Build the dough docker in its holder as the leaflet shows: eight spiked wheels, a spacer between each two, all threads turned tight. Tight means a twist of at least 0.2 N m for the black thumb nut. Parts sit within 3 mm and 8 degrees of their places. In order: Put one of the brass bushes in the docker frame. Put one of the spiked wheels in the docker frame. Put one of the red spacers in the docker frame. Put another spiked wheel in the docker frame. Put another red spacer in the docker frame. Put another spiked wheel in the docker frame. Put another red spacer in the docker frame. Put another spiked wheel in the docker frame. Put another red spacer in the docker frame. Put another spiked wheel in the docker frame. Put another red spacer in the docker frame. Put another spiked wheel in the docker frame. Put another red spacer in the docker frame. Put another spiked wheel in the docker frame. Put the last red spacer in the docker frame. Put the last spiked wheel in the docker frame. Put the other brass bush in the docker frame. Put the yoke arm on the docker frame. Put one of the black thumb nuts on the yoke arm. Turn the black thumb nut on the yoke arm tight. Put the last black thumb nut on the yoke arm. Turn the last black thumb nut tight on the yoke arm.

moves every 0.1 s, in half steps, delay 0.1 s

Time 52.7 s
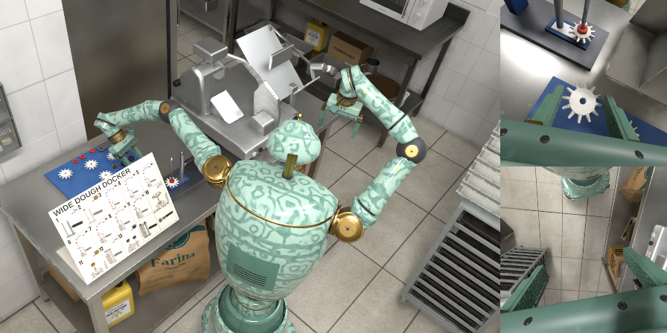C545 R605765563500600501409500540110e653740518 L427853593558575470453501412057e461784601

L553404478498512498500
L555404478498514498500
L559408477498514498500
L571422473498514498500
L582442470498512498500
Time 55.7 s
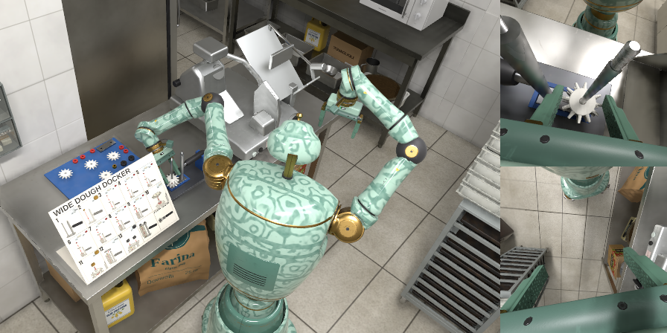C545 R605765563500600501409499540110e653740518 L461862581553574459439500421057e495788615

L498502498500500500506
hold
L500498500
hold
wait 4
L491494505
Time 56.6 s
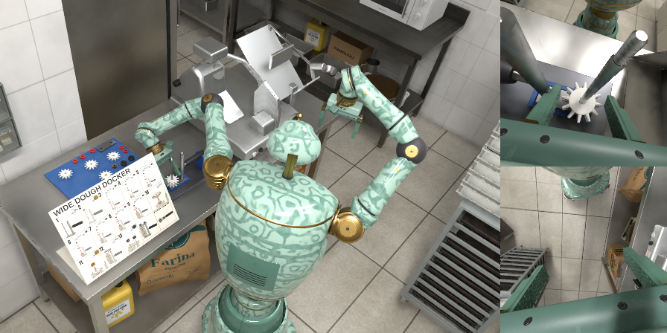C545 R605765563500600501409500540110e653740518 L461862581553574459439500421063e495788615

L480486515
L464476528
L451470540
L444474545
L442482545500498500468
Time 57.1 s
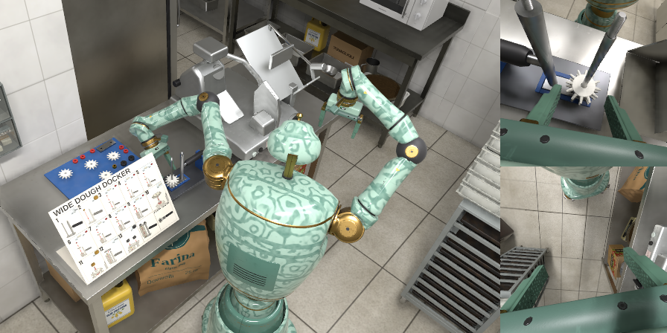C545 R605765563500600501409499540110e653740518 L452857588553574459439500421063e487785613

L449492540500486500500
L459500534502474500500
L462508532502466500500
L461514534500462500500
L457518537500462500500
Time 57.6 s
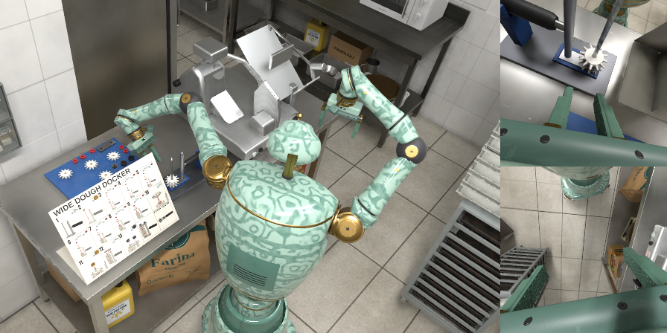C545 R605765563500600501409499540110e653740518 L440857597560574469454500411031e469784606

L453520539502462500500
L453520539502462502500
L453520539502460502500
L455520541502460500500
L455520539500462500500
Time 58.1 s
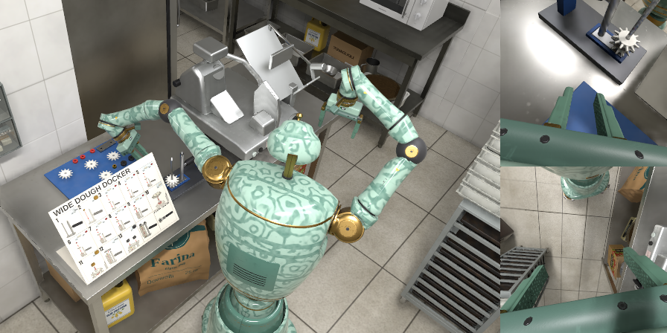C545 R606765563500600501409499540110e653740518 L426862608567574493490500400031e452789595

L462518532500470500500
L473512524502478502500
L488506514502488502500
L497502505
hold
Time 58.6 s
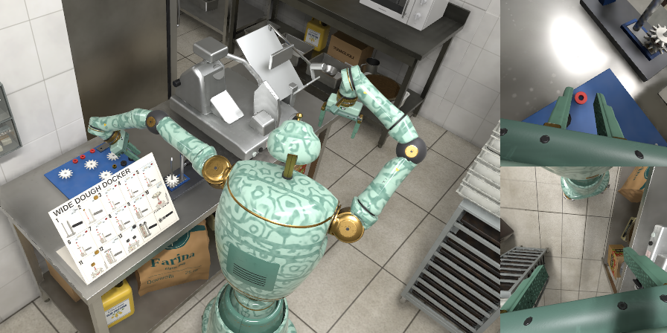C545 R605765563500600501409499540110e653740518 L420865613567574504507500400031e446794590

hold
L504504499
L508512499
L514526498
L516534498
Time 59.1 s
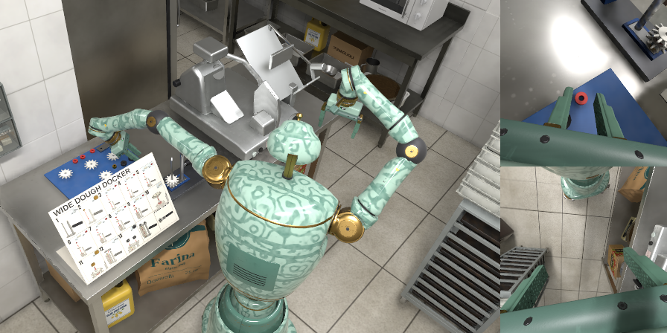C545 R605765563500600501409500540110e653740518 L421867613567574505507500400031e447795591

L510530499
L504520499
L502512500
L500506500
hold
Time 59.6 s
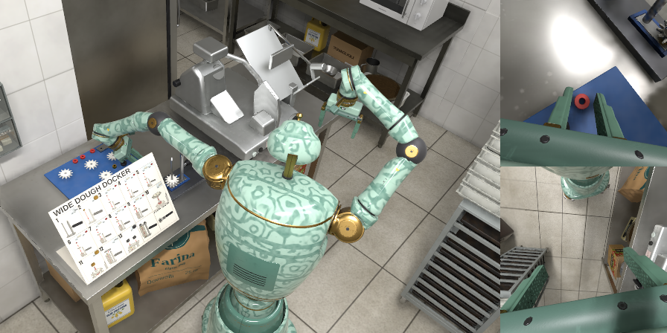C545 R605765563500600501409500540110e653740518 L423873613567574504507500400031e447797591

hold
hold
L500498500500500500486
hold
hold
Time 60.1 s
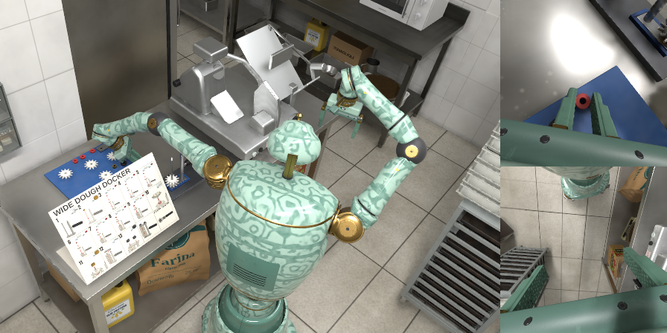C545 R605765563500600501409500540110e653740518 L423873613567574504507500400021e447797591

L500500498
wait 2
L502488500e498486498
L502474498
L507454495
L511440490
L518438485500510500500
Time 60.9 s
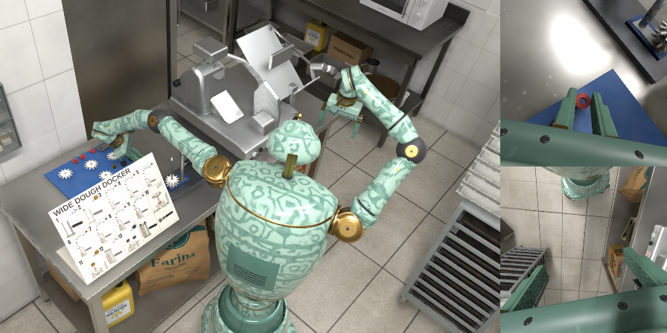C545 R605765563500600501409500540110e653740518 L424865613566575505507500400021e450790593

L523442478500522498500
L532436469500530498500
L541428462500534498500
L546420459498536500500
L548416457498536498500
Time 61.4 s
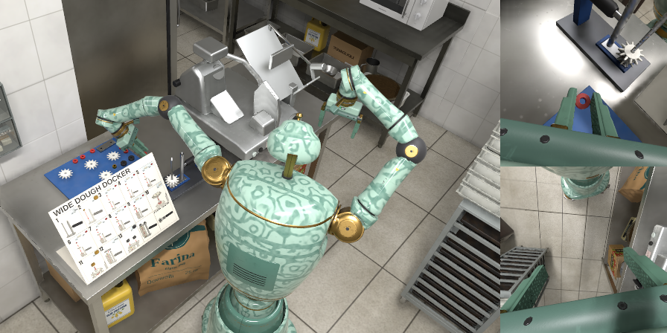C545 R605765563500600501409500540110e653740518 L432850606566575491485501401021e462776599

L548416457498536498500
L546422457500536498500
L543436459498538498500
L541450462498536498500e569474512
L546464459498528498500
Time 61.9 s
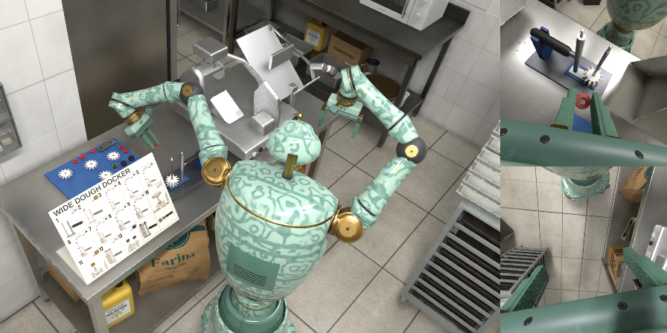C545 R606765563500600501409500540110e653740518 L444831596559575471455500411021e481766604

L554474452498520498500
L559488447498516498500
L559502447500516500500
L546508457498512500500
L530508471498508498500
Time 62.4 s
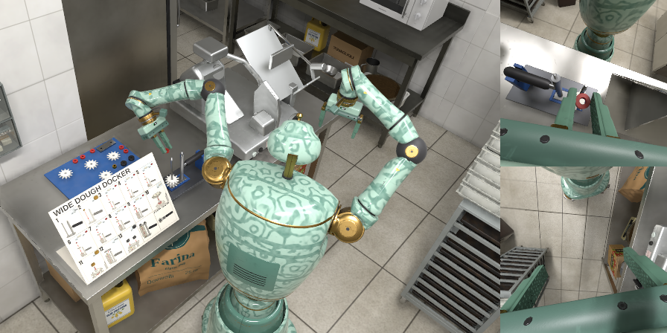C545 R606765563500600501409500540110e653740518 L458827584553575461441501419021e499767609

L514504486
hold
hold
hold
L500508498
L500516498
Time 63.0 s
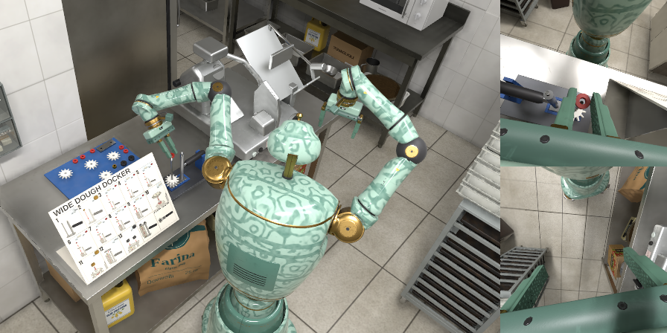C545 R605765563500600501409500540110e653740518 L461828581553574459439500421021e501769610

L500520498
L500522498
L500524498
L500528500
L500538500
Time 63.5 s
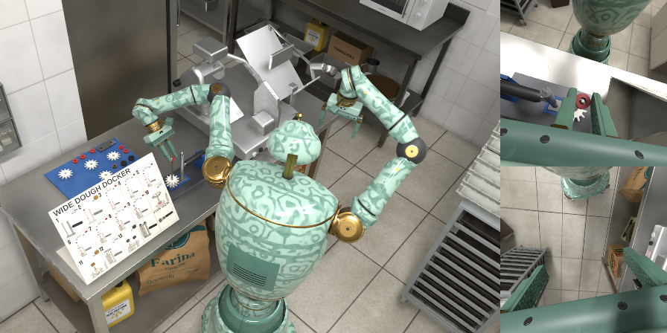C545 R605765563500600501409499540110e653740518 L461834581553574459439500421021e500773611

L500552498500500502500
L500566498
L500576500
L500576500
L500570500
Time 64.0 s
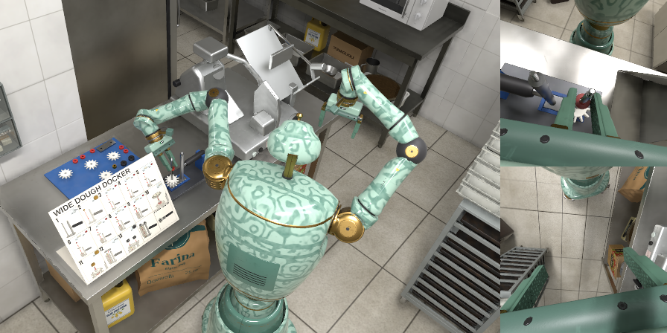C545 R605765563500600501409499540110e653740518 L461852581553574459439500421021e498784615

L500550500
L500532498
L500516498
L500506500500500500510
L500502500500500500506
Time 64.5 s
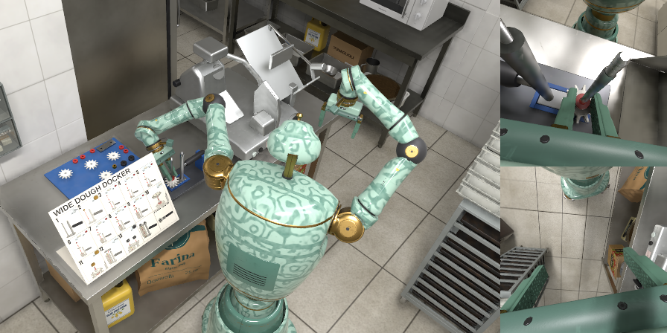C545 R605765563500600501409499540110e653740518 L461860581553574459439500421021e496789616

hold
hold
hold
hold
L493492505
L483484511
